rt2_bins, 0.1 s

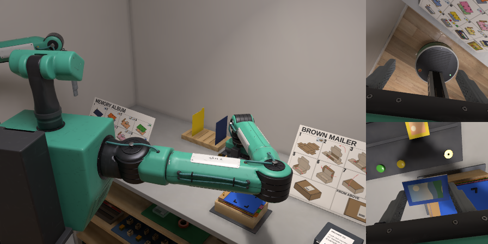R 427 -551 131, 1 0 -100, -45 -89 0, 75. L 453 211 394, 0 0 -100, 0 -100 0, 110. Base. Camera -703 -574 893, 87 20 -44, 22 -98 0

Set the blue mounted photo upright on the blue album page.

0 115 124 129 128 128 99 101 128 128 128 128 128 128 0 128 128 128
